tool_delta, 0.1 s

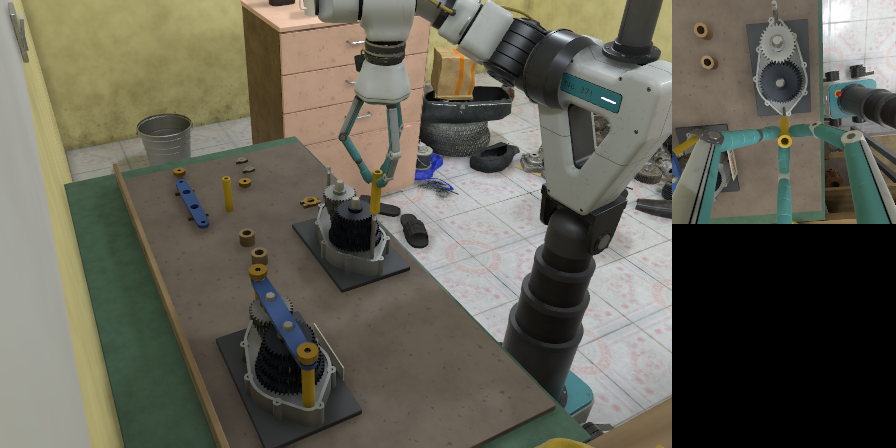R 76 488 833, 0 100 1, 99 0 -14, 12, tips 0 -11 199, 12 7 199, -11 7 199. Base. Camera 1563, 1 57 82, 100 -1 0

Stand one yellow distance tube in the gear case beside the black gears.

R500499523500500500488t500507498i491495497m509495497 B500500500
